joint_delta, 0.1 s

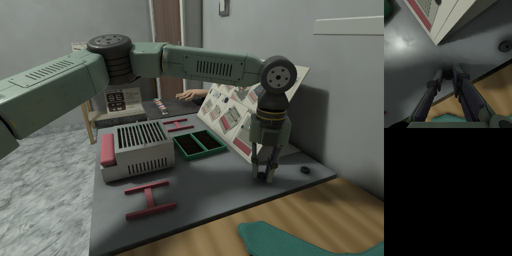R joints -38 104 97 86 76 84 -92, 797 -44 30, 0 0 -100, 72 -70 0, 21. Torso joints 585. Base. Camera 430 -333 362, 44 79 -43, 86 -50 -3

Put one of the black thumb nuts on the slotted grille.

R461538477557473508406489 B500500500
